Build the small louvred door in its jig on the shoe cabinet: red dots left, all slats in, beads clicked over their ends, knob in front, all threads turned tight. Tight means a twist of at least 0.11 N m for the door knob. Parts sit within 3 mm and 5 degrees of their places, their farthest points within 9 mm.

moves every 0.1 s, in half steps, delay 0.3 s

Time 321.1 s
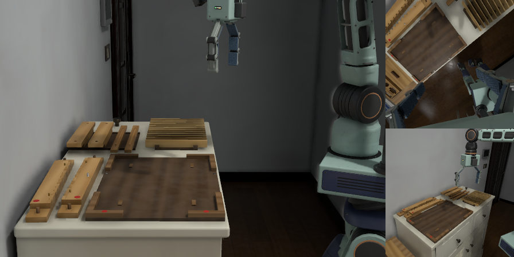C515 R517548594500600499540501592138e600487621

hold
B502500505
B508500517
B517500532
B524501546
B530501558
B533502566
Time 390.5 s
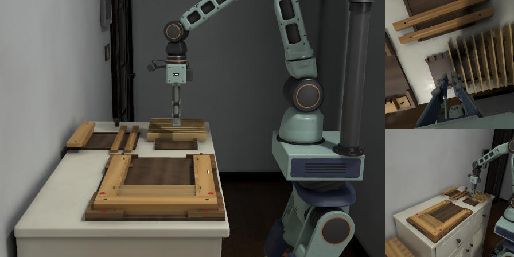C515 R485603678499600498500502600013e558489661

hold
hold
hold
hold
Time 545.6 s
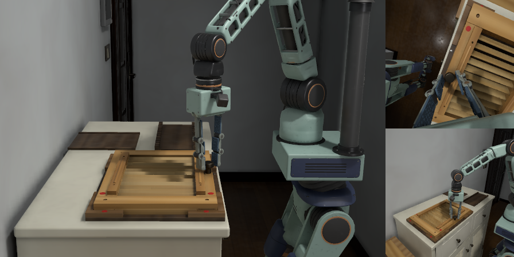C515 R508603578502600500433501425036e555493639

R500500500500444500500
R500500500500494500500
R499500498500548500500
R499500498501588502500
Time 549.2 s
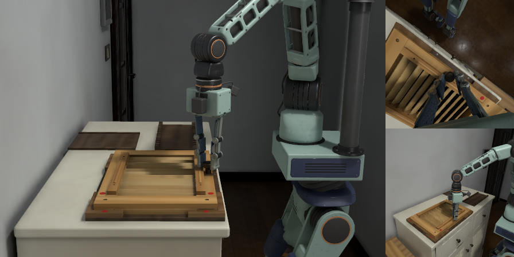C515 R508603578501600500580499441027e566493628

hold
hold
hold
R500490500
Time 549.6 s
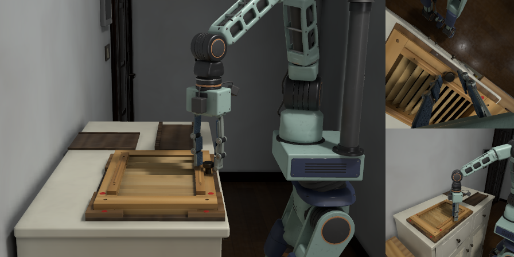C515 R508603578501600500580499440048e567493628

R500478500500500500522
R493462495
R487454487
R473450473
R462454464
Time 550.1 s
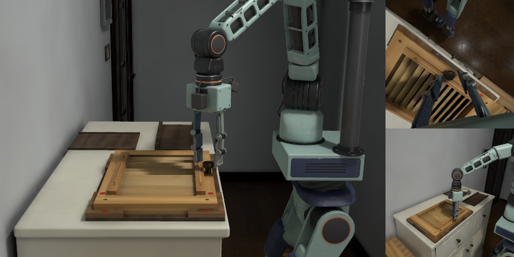C515 R508598577501600499580499440055e567492629

R462460461
R469468469
R478476480
R487488487
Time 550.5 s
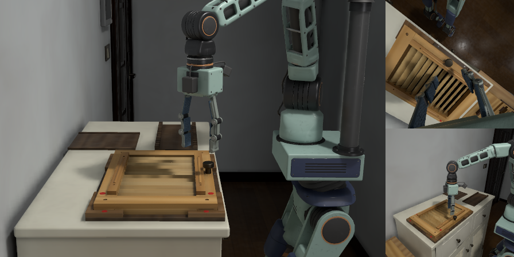C515 R501588571502600500580499440070e564495625

R495496494
hold
hold
hold
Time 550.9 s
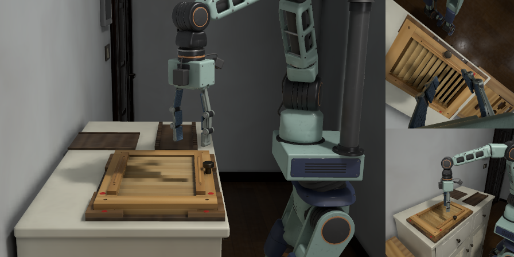C515 R497585567502600500580499440070e562496622

hold
hold
hold
hold
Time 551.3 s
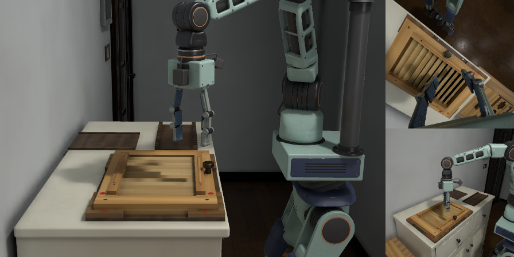C515 R497585567501600500580499440070e562496622

hold
hold
hold
hold
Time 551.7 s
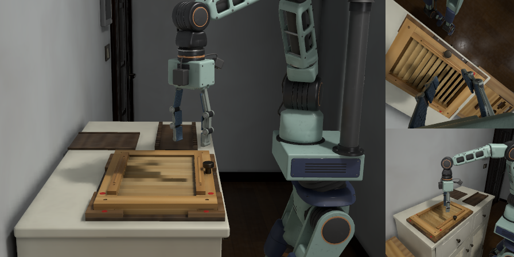C515 R497585567501600500580499440070e562496622

done
